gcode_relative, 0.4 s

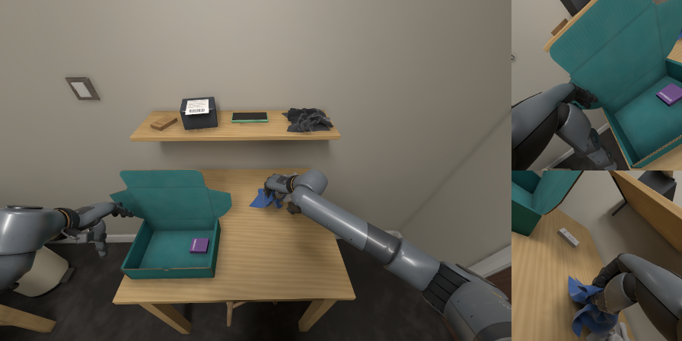R 625 -65 885, 25 6 -97, 62 76 20, 0, tips 16 43 122, 24 56 124, 6 57 124, -13 52 121. L 417 391 975, 0 0 -100, -100 0 0, 96, tips 16 13 122, 29 -106 123, 6 -107 125, -18 -107 121. Base. Head 0 42. Camera 134 0 1461, 74 0 -67, 0 -100 0

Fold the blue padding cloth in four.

T1 G91 G1 X-15.0 Y-30.8 Z47.2 A8.1 B-2.0 C-1.5 S0.5
T1 M100 (thumb) 0.4 1.6 -0.9
T1 M100 (middle) 0.0 -1.1 -0.1
T1 M100 (ring) 0.1 -1.6 0.1
